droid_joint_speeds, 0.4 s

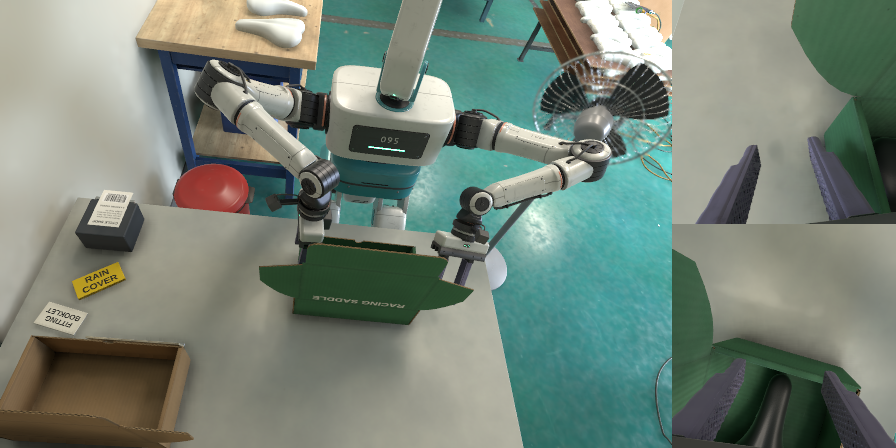R joints 138 35 -124 101 -61 82 136, 457 -203 939, 9 -8 -99, -99 -11 -8, 80. L joints 121 51 -119 130 -118 60 97, 501 165 872, 63 -13 -76, 6 -97 22, 51. Torso joints 216. Base. Camera 952 -205 1781, -58 8 -81, -3 99 12

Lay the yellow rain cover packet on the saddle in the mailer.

[0.01, 0.59, -0.06, -0.04, -0.51, 0.31, -0.80, 0.34, 0.00, 0.00, 0.00, 0.00, 0.00, 0.00, 0.00, 0.60, 0.000, 0.000, 0.000, 0.000]
